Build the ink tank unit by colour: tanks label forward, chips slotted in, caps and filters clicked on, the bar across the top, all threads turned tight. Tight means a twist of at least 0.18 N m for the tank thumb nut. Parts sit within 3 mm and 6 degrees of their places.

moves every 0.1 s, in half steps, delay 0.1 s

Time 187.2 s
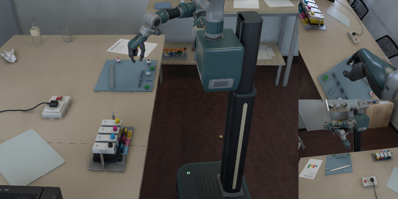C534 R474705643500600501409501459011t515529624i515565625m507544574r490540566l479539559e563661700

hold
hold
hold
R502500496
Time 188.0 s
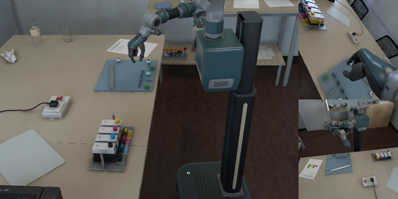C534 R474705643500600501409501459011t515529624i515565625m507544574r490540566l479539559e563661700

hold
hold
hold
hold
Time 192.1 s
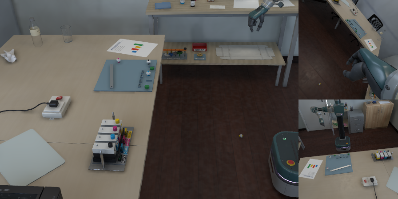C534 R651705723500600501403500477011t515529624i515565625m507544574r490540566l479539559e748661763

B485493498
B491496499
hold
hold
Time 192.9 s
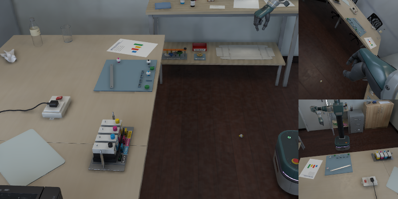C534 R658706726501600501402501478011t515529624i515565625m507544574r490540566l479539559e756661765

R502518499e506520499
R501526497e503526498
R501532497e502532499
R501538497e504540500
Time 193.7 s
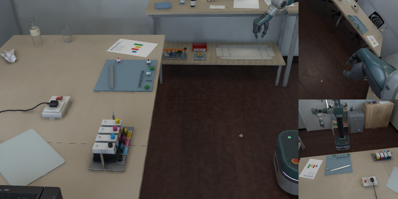C534 R658719726500600501402501478011t515529624i515565625m507544574r490540566l479539559e756673765

R501536497e504534500
R502536499e506538499
R502536499e504540500
R501532497e503536498
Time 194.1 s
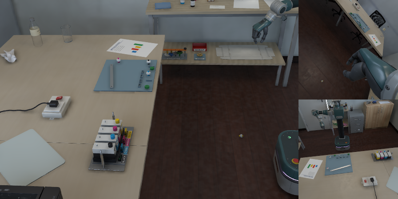C534 R658728726500600501402501478011t515529624i515565625m507544574r490540566l479539559e757683765

R501536497e503536498
R501544497e503542498
R501546497e504546500
R501546497e503546498
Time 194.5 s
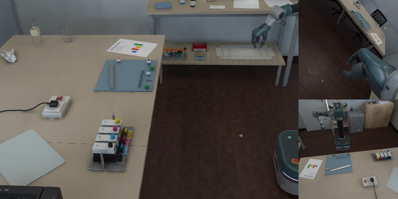C534 R658735726501600501402501478011t515529624i515565625m507544574r490540566l479539559e757689765

R501546497e504546500
R501542497e503546498
R501542497e503546498
R501546497e504546500
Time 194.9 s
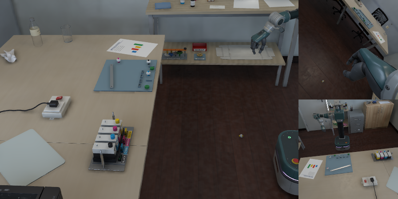C534 R658745726500600501402501478011t515529624i515565625m507544574r490540566l479539559e757699765

R502548499e504546500
R502540499e504542500
R501532497e503536498
R501538497e502538499
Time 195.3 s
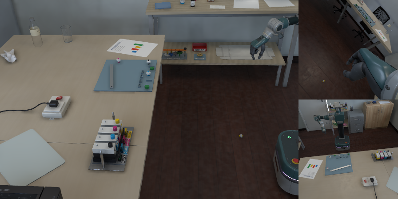C534 R658755726501600501402501478011t515529624i515565625m507544574r490540566l479539559e757709765

R501544497e503544498
R500544500e503546498
R502546499e503546498
R501546497e503546498
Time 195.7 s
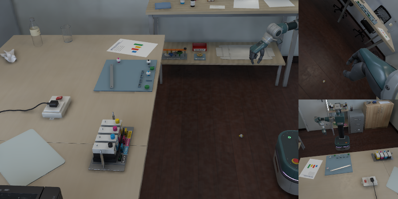C534 R658765726500600501402501478011t515529624i515565625m507544574r490540566l479539559e757720765

R501546497e502546499
R501544497e502548499
R502548499e503548498
R501546497e503546498
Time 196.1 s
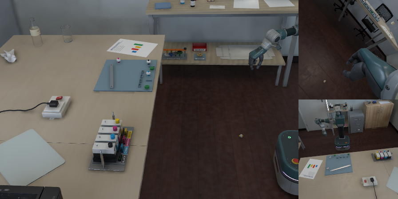C534 R658775726500600501402501478011t515529624i515565625m507544574r490540566l479539559e757730765

R499546498e502546499
R499546498e502546499
R502546499e503548498
R502546499e504548500
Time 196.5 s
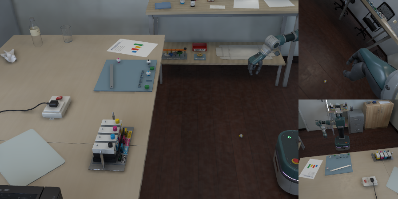C534 R658785726501600501402501478011t515529624i515565625m507544574r490540566l479539559e757740765

R501544497e503544498
R501544497e502542499
R501544497e502544499
R500542500e503546498
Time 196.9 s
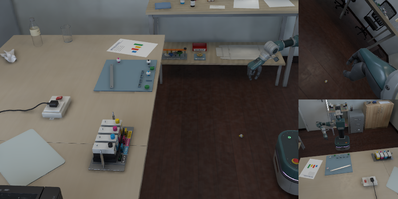C534 R658795725501600501403501478011t515529624i515565625m507544574r490540566l479539559e757749765

R500538500e502548499
R502534499e502548499
R501528497e502538499
R501520497e503524501
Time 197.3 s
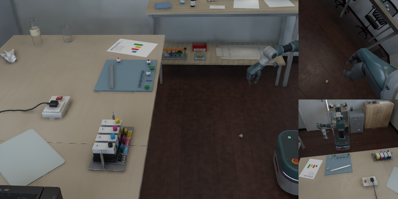C534 R658802726500600501402501478011t515529624i515565625m507544574r490540566l479539559e757757765

R501514497e502512499
Re504504500
R500504500
R500500500
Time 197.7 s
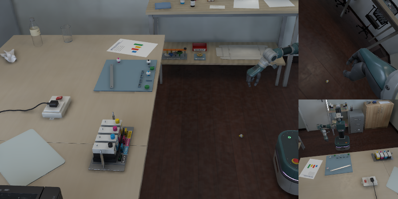C534 R658805725501600501402501478011t515529624i515565625m507544574r490540566l479539559e756761765

hold
hold
R502504499
R500518504505496501500t500494500i500506500
R501536511512490505500t500491500i500509500
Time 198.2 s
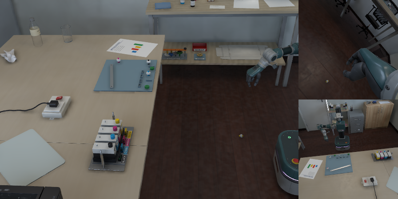C534 R658806726500600501403501478011t515529624i515565625m507544574r490540566l479539559e757761765

R503564521520482507500
R502588529528476509500
R502606536532474512500
R503612537532472516500
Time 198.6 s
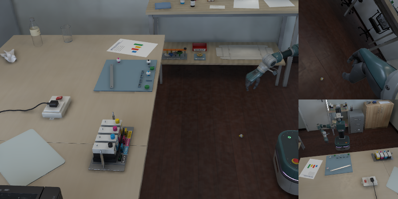C534 R658818731495599515406501467023t514520624i515574625m507544574r490540566l479539559e758760765

R504614539531470519500
R505612536531470519500
R507600528526476517500
R506582522520480514500
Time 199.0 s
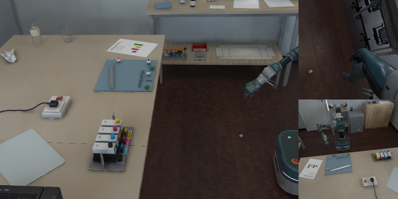C534 R658842740479592534415500448024t514520624i515574625m507544574r490540566l479539559e756760765

R504572519517482513500
R503568514516486512500
R504566511513488511500
R504562511512488509500
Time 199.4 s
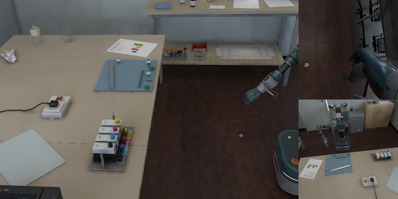C534 R659858744466584542422500437024t514520624i515574625m507544574r490540566l479539559e751764766

R504564511512488509500
R503576510513486511500
R505590509514486513500
R505602504512484514500e426560496
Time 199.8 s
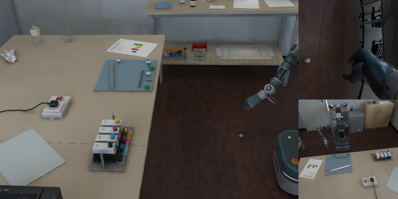C534 R659875747454576546430501429024t514520624i515574625m507544574r490540566l479539559e738772768

R504606500511486515500e429574488
R505600497510488513500
R505586497509488511500
R505566497508492509500
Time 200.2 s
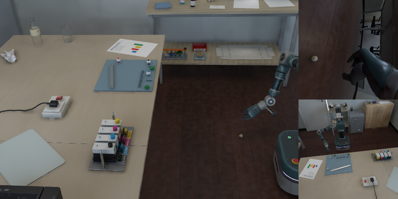C534 R659894747444569546436500423024t514520624i515574625m507544574r490540566l479539559e727784765

R503544498506494506500
R502522499
hold
R500500500
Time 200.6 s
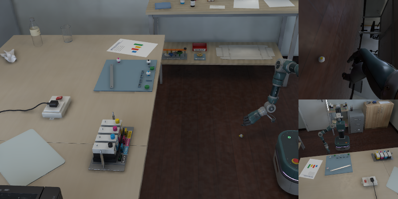C534 R660904747438564545440500420024t514520624i515574625m507544574r490540566l479539559e721793762

hold
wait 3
R501496502
hold
R501498502
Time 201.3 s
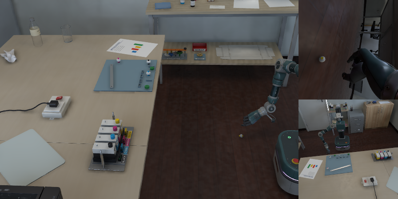C534 R660904747439564546440500420024t514520624i515574625m507544574r490540566l479539559e721793762

hold
hold
R499518498
R496538498
R495560496
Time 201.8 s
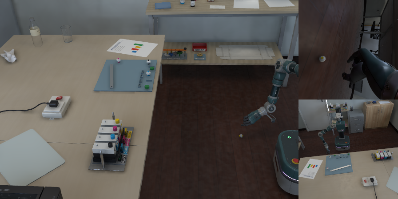C534 R660906747439564546440500420024t514520624i515574625m507544574r490540566l479539559e721794761

R496574493e465568458
R496578493e466572453
R494570494503500501500
R496552498
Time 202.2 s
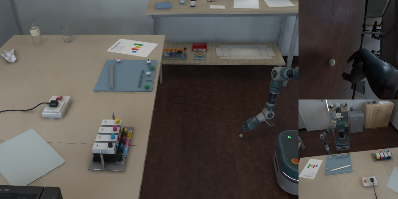C534 R659920746438564545440499420024t514520624i515574625m507544574r490540566l479539559e714807754

R498534497
R499516498500500500500
hold
hold
